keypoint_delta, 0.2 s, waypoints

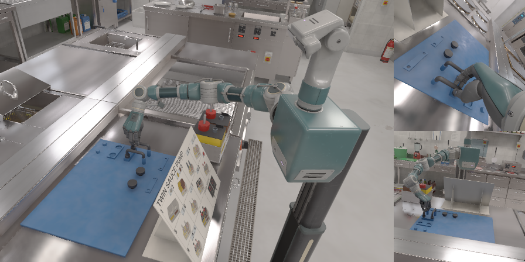R -213 816 1072, 1 100 0, -25 0 -97, 7, tips 15 36 124, 24 58 125, 6 58 126, -10 40 62, -21 40 55. Base. Camera 892, 5 57 82, 100 -8 0

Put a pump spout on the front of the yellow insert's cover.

R500500500498501493502501507t503519493i498491496m499490496r500500497l500500498 B500500500
